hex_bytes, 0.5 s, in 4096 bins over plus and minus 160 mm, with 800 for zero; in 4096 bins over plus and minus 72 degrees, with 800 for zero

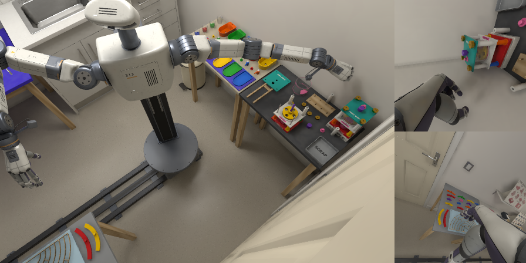R -673 872 312, 0 100 0, 30 0 -95, 96, tips 15 -12 123, 21 106 124, 4 106 125, -13 107 122, -28 104 102. L 709 1022 851, 67 60 44, -57 3 82, 16, tips 15 -25 124, 15 -69 125, 6 -44 74, -10 -41 66, -21 -39 59. Base. Camera 1276, -5 88 47, 100 6 0

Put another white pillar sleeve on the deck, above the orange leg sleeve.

7FF7FF89880080080000080080080080080080080080080080080080080080080087880885A8037FB808D5B800800800800800800800800800800800800800800800800800800
